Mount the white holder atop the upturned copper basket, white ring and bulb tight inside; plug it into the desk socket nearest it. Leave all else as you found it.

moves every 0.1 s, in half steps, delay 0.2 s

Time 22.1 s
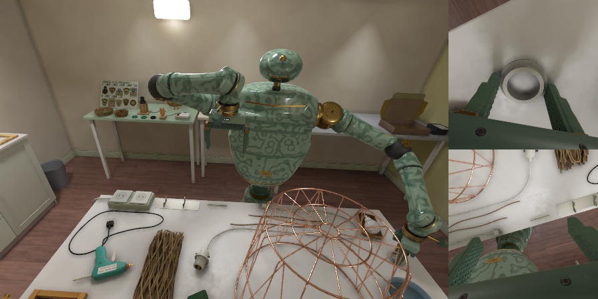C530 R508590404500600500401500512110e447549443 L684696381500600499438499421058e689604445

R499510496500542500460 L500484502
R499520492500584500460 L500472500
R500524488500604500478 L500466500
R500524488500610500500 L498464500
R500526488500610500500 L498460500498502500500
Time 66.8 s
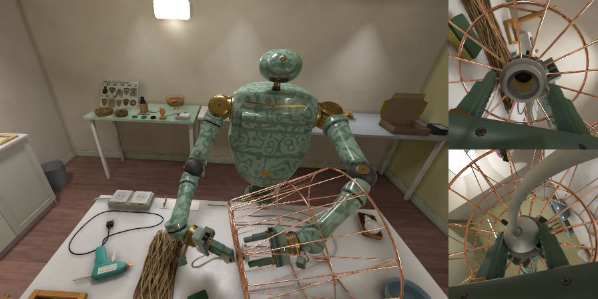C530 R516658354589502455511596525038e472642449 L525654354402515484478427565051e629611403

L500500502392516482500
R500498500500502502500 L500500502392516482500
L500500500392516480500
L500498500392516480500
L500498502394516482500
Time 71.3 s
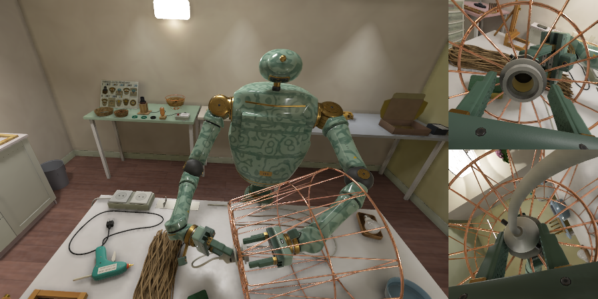C530 R516658354589502454511596525038e472642449 L525654354402515484481475595068e629614404

L500498500606484518500
L500498500601484517500
L500500500561490511500
L500498502520496503500
hold
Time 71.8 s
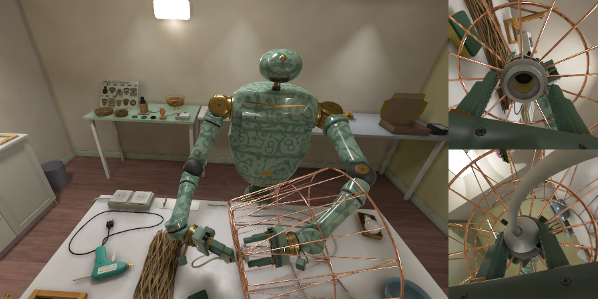C530 R516658354589502454511596525038e472642449 L525654354402515484481407530068e627608402

hold
L500500502455508493476
L500500502409516484500
L502500500394516482500
L502498500394516482500
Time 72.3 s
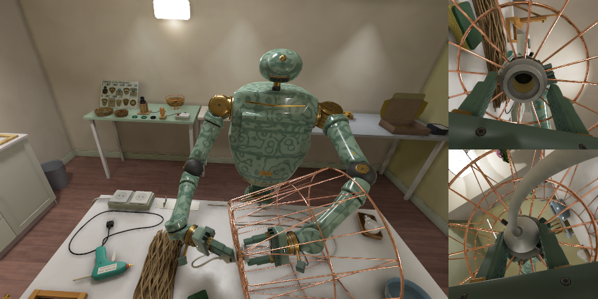C530 R516658354589502454511596525038e472642449 L525654354402515484479415548048e628610403

L502498500392516482500
L500500500392516482500
L500500500392516480500
L500498502394514480500
L500498502392516482500
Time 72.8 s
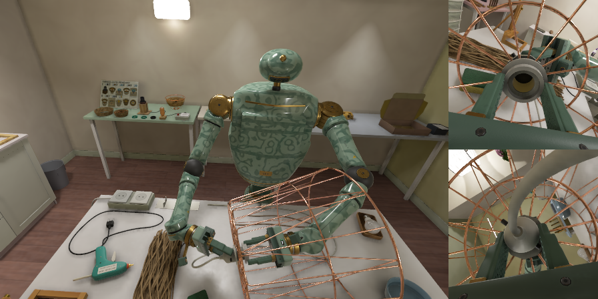C530 R516658354589501455511596525038e472642449 L525654354402515485485501599048e629616406

L500498502393516484500
L500498502394516482500
L500498502394516482500
L501500504395518482500
L501500504394518482500e499512508
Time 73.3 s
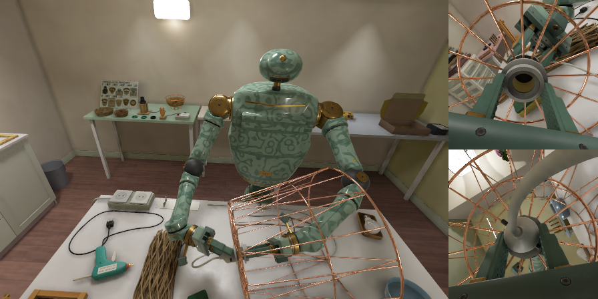C530 R516658354589501455511596525038e472642449 L525654354403515484505587550048e630622409

L499500504394518480500
L500500502392516480500
L502502502394516480500
L502504502392516478500
L500504502392514478500
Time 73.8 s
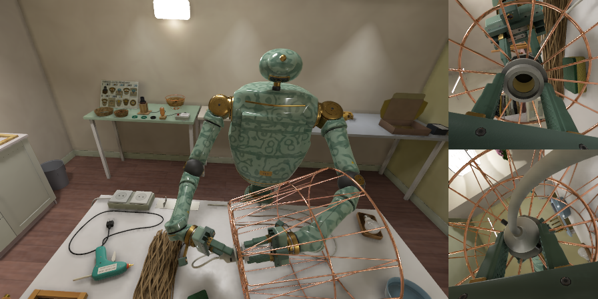C530 R516658354590501456512596525038e472642449 L525653354402513484519585452048e629627412

L500504500394514480500
L500502500394514480500
L502504500394512480500
L502502498392512480500
L502502498392514482500
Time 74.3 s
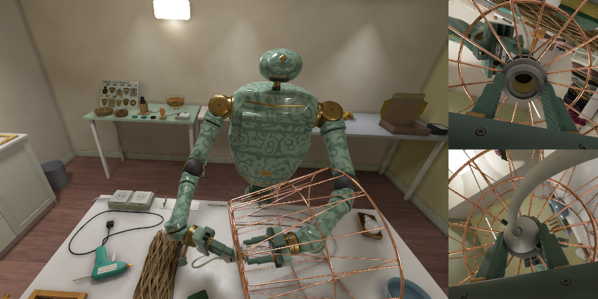C530 R516658354590502456510596525038e472641449 L524653354402514486514499401048e627631415

L502502498394514482500
R498498502 L502502500409512484500
L502500500484500498500
L502500500565488512520
L502500498601482517500
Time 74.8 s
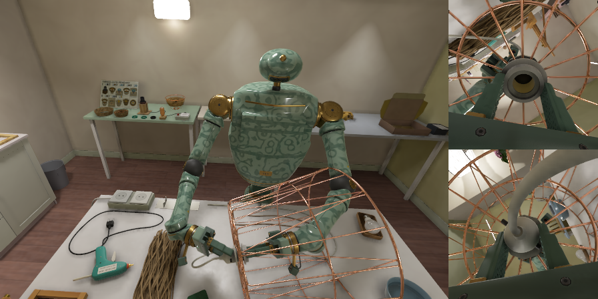C530 R516658354589503455510596525038e472642449 L524654354402515485499425434048e626633417

L502500500610482519500
L500498502610482519500e510484487
L500498502608482518500
L500498500608482518500
L500498500606482518500
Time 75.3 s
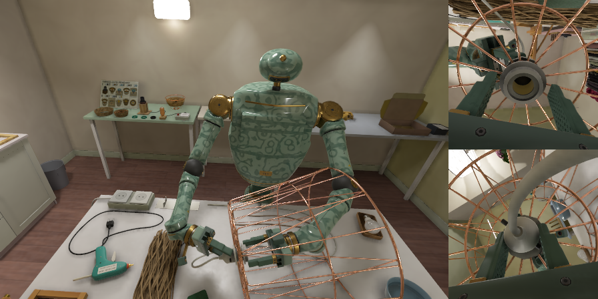C530 R516658354589502454511596525038e472642449 L524654354402516484517505401068e628630414

L500498502608482518500
L500498502606482520500
L500498502605482518500
L502500502606484518500
L502498500606484518500
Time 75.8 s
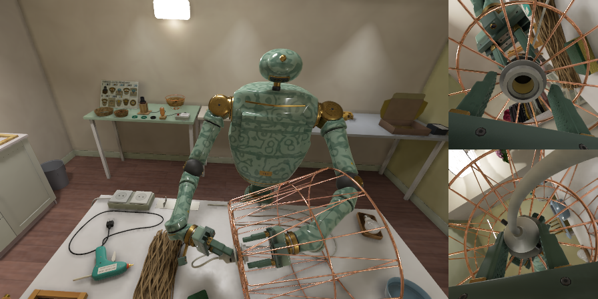C530 R516658354589502454511596525038e472642449 L524654354402515484521588457068e629626412

L500500500608482518500e504476484
L500498502608482518500
L500498502606484518500
L500498502606484518500
L500500502608484518500
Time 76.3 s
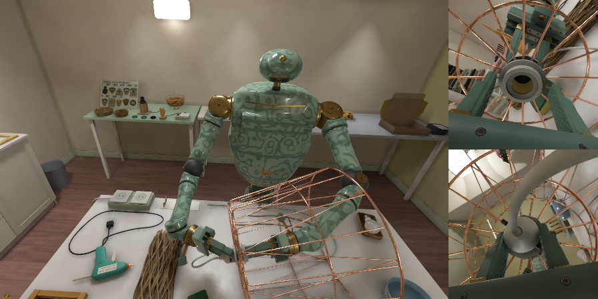C530 R516658354589502454511596525038e472642449 L524654354402515484504583555068e630621408

L500500500606484518500
L500498500606482518500
L500498502608482518500
L502498502606484518500
L500500502608484518500
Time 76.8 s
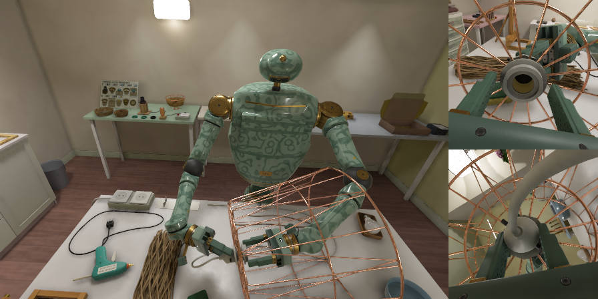C530 R516658354589502454511596525038e472642449 L524654354403515484483496598068e629615405

L500500502606484518500
L500498502606484518500
L500498500591486516500
L500498500516496502500
L500500502435510488476
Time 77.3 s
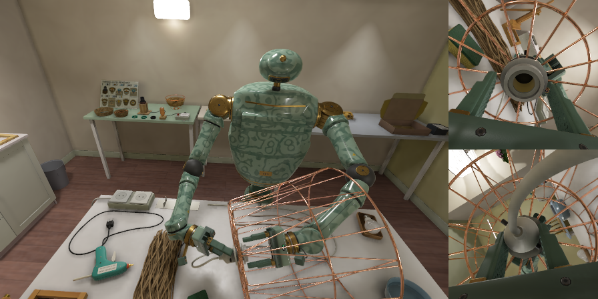C530 R516658354589502454511596525038e472642449 L524654354402515484480410538068e627610403

L500500502399516483500
L502500500392518482500
L500498500390518481500
L500498500392516482500
L500498502394516482500
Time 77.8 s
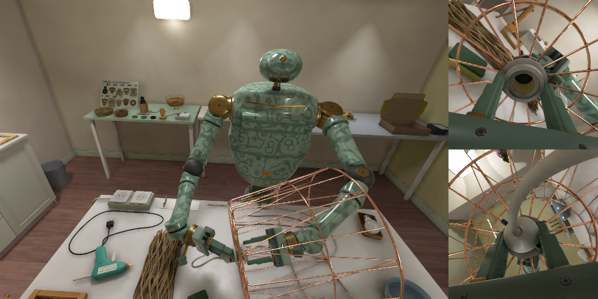C530 R516658354589501454511596525038e472642449 L524654354402515485480461590047e629615405

L500498500394516482500
L500498502392516482500
L500498502394516482500
L500498502394516482500
L500498502394516482500e500516510
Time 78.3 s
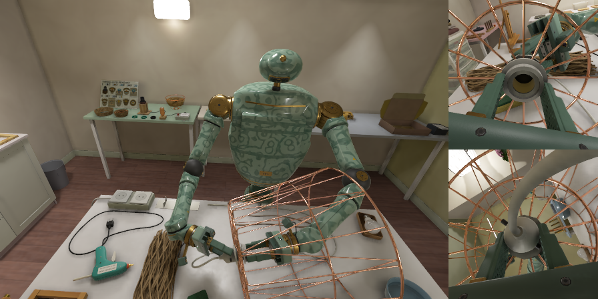C530 R516658354589501455511596525038e472642449 L524654354402515484497559580047e629620408

L499500504394516482500
L499500504394518482500
L499500504394518482500
L500500502394518480500
L500502502394518480500
